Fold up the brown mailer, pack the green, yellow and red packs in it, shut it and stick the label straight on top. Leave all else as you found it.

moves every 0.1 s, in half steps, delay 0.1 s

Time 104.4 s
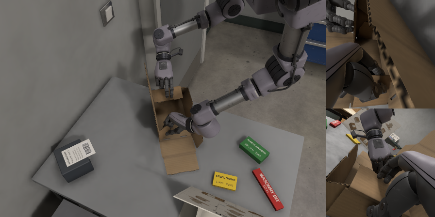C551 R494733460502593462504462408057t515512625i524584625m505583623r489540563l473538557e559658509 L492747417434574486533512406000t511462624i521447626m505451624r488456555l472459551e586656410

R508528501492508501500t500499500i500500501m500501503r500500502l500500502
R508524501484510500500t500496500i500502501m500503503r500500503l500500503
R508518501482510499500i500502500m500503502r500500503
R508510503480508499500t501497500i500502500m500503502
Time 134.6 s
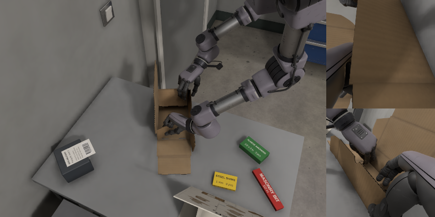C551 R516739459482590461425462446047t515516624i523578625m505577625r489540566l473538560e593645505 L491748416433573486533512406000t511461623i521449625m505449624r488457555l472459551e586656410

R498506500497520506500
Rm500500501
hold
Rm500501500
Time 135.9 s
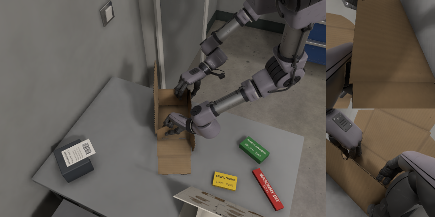C551 R512742460465588467418454466049t515514624i523578625m505579625r489540567l473538560e591646508 L491748416433573486533512406000t511461623i521449625m505449624r488457555l472459551e586656410

Rt499502500 L500518502
Rm500498500
R497502504r500500499
Rm500498500
R498502502500500498500m500497500
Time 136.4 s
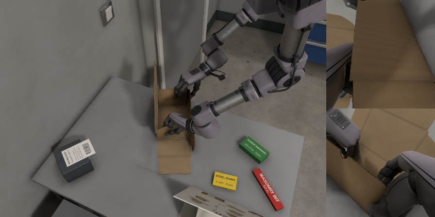C551 R512742460463587468418453468049t515515625i523578625m505580626r489540567l473538560e590646508 L491748416433573486533512406000t511461623i521449625m505449624r488457555l472459551e586656410

R500496500499494494500 L500524502
R502492498496490487500m500497499r500501500 L500528502
R502490498494488485500 L502530500
R502488498495488483500
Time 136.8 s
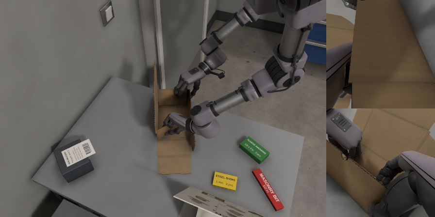C551 R512741460468588465417456465049t514515625i523578625m505580626r489540566l473538560e592645507 L491748416433573486533512406000t511461624i521449625m505450624r488457555l472459551e586656410

R502484500495486479500t501500500
R502482502496486475500m500498500
R497488504499492482500m500498500
R490496502
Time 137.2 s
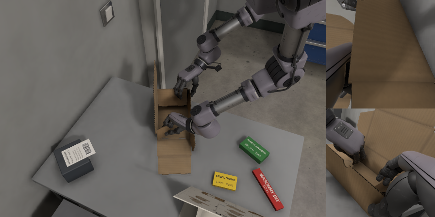C551 R513738459485590459416466458047t515516625i523578625m505578625r489541566l473538560e594644502 L491748416433573486533512406000t511461624i521449625m505450624r488457555l472459551e586656410

R486500502r500499500
R486500502
Rt499501500m500501500
hold
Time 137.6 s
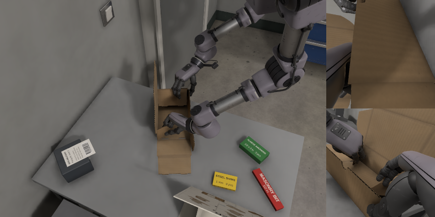C551 R511738459488590459415469457048t516515625i523578625m505576625r489540566l473538560e593645501 L491748416433573486533512406000t511461624i521449625m505450624r488457555l472459551e586656410

hold
Rm500501500
R498500502t498502499
R496500501m500501500
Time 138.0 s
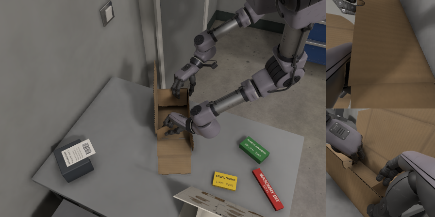C551 R510738459488590459415469458048t516514625i523578625m505577625r489540566l473538560e593645501 L491748416433573486533512406000t511461624i521449625m505450624r488457555l472459551e586656410

R493500503
R493498503
R491498505
hold
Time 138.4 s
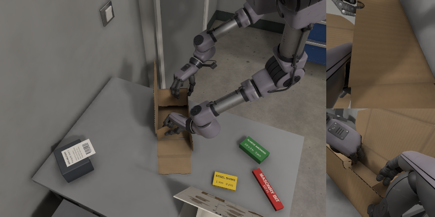C551 R510738459488590459415470458049t515514624i523578625m505578625r489540566l473538560e592646501 L491748416433573486533512406000t511461624i521449625m505450624r488457555l472459551e586656410

Rt498504500
R497500508500506500500
R498502512500512500500
R498502514500516500500t498505500
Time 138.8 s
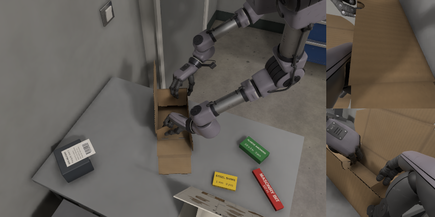C551 R509737459488590459414469459050t516513624i523578625m505579625r489540566l473538560e592646501 L491748416433573486533512406000t511461624i521449625m505450624r488457555l472459551e586656410

R496502516502516500500m500499500
R496502514502512500500t497504500
Rm500498500
Rm500497500
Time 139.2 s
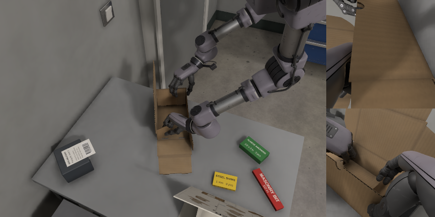C551 R508738461484590460410470468049t515515624i523578625m505580626r489540566l473538560e594645500 L491748416433573486533512406000t511461624i521449625m505449624r488457555l472459551e586656410

hold
Rm500496500
hold
Rm500495499
R499506508502500502500
R497510510504498503500
R497512510505498505500m500495499
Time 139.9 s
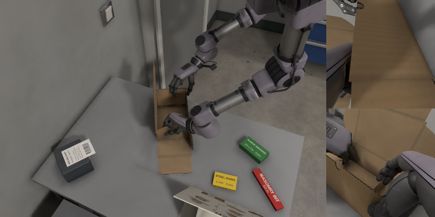C551 R508738461483590460410469468049t515515625i523578625m505580626r489540566l473538560e594645500 L491748416433573486533512406000t511461624i521449625m505449624r488457555l472459551e586656410

R497512510m500495499
R497510510504500503500m500495499
R497508508
Rt496504499
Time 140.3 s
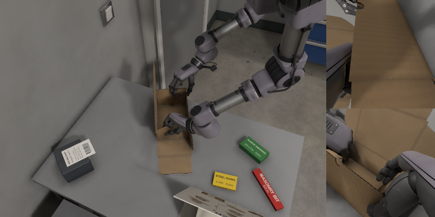C551 R508739462482591462411468466049t516515625i523578625m505579625r489540566l473538560e593645501 L491748416433573486533512406000t511461624i521449625m505450624r488457555l472459551e586656410

hold
hold
R498506510504490501500t495505500m500495500
R500504512506482501500
R502504512508478501500
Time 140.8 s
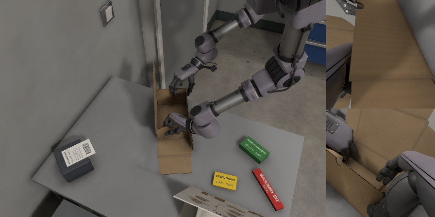C551 R508739462482591462412468464049t516514624i523578625m505579625r489540566l473538560e592646502 L491748416433573486533512406000t511461624i521449625m505449624r488457555l472459551e586656410

R502504512508478501500t495505499
R502502512508478501500t495505499m500494499
R502502512508478503500
R502502512510476503500
